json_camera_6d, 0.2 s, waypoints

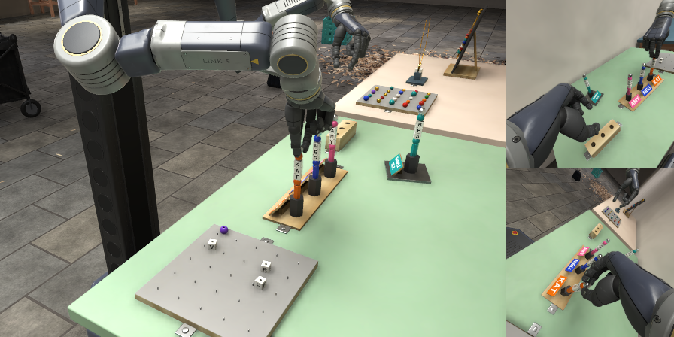R 88 -42 809, -1 89 46, 39 -42 82, 10, tips 15 31 124, 24 56 126, 7 56 126, -10 41 66, -22 40 59. L 241 -277 1131, -21 97 11, -63 -22 74, 18, tips 15 -23 124, 15 -71 126, 6 -43 74, -10 -40 66, -21 -39 59. Base. Camera 487, 0 -88 -47
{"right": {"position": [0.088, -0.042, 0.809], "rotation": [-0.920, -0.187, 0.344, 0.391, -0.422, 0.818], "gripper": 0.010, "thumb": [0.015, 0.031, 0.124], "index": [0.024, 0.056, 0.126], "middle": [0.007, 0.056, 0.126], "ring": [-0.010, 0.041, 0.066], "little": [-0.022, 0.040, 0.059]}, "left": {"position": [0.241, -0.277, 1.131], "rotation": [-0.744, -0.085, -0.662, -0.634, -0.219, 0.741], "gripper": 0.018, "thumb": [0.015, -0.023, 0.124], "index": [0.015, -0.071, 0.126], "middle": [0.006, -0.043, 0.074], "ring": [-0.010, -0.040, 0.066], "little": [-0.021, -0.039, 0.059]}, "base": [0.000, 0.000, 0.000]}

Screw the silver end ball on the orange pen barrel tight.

{"right": {"position": [0.087, -0.041, 0.809], "rotation": [-0.656, -0.350, 0.669, 0.755, -0.302, 0.582], "gripper": 0.000, "thumb": [0.017, 0.042, 0.121], "index": [0.023, 0.054, 0.125], "middle": [0.006, 0.051, 0.124], "ring": [-0.010, 0.041, 0.063], "little": [-0.022, 0.040, 0.057]}, "left": {"position": [0.241, -0.277, 1.131], "rotation": [-0.745, -0.085, -0.662, -0.634, -0.219, 0.741], "gripper": 0.018, "thumb": [0.015, -0.023, 0.124], "index": [0.015, -0.070, 0.125], "middle": [0.006, -0.043, 0.074], "ring": [-0.010, -0.040, 0.066], "little": [-0.021, -0.039, 0.060]}, "base": [0.000, 0.000, 0.000]}
